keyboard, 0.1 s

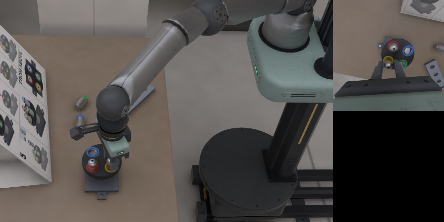R -33 1168 825, 0 100 0, -43 0 90, 31. Camera 1273, 7 76 65, 100 -9 0

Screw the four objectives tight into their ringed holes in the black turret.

> e7 x17
